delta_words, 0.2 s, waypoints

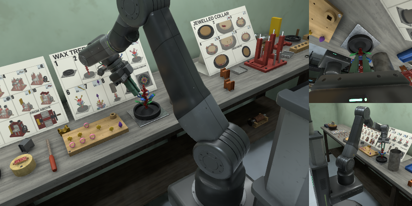R -126 475 829, 48 87 -13, 26 0 96, 11. Base. Camera 584, -6 54 84, 99 10 0

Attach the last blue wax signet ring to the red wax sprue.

R right 2 down 2 tipaway 0 close 11 B500500500
